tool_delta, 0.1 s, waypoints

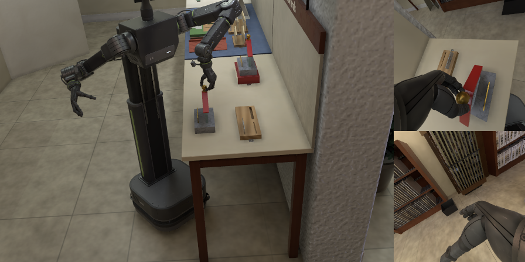R -580 932 1672, 81 47 -34, -52 30 -80, 81, tips 13 -10 103, 18 89 104, 3 90 105, -11 90 102, -24 88 86. L -35 1019 1945, -41 87 27, -73 -48 47, 21, tips 13 -21 105, 20 -55 105, 5 -54 105, -8 -34 51, -18 -33 46. Base. Camera 1246, -4 55 83, 100 7 0

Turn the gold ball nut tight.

R500501501 L503500502500440608486t500486496i500505499m500504498r500499497l500499497 B500500500
